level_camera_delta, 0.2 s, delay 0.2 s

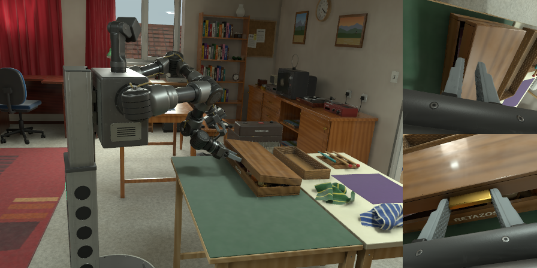R 199 552 1593, 88 43 19, 21 0 -98, 60. L 140 484 1799, 51 85 11, 83 -52 18, 18. Base. Camera 642, 1 27 96, 100 -5 0

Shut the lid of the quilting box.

R499505501500500500494 L500500500 B500500500
